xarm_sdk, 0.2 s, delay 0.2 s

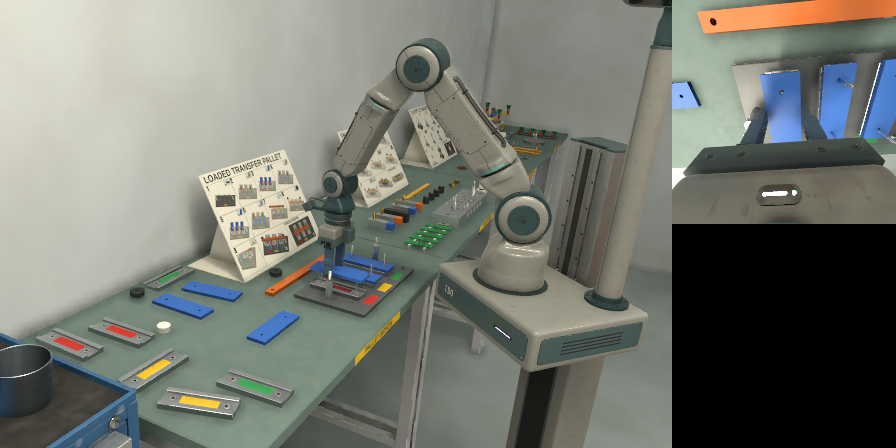R 357 -311 75, 0 -1 -100, -77 -64 1, 47. Base. Camera 944 1000 691, -38 -86 -33, -92 39 7
arm.set_servo_cartesian([357.1, -310.8, 74.5, 179.7, -0.4, -50.0])
arm.set_gripper_position(363)
base.move(0.0, 0.0, 0.0)

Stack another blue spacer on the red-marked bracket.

arm.set_servo_cartesian([357.1, -310.8, 62.9, 179.7, -0.4, -50.0])
arm.set_gripper_position(286)
base.move(0.1, 0.0, 0.0)
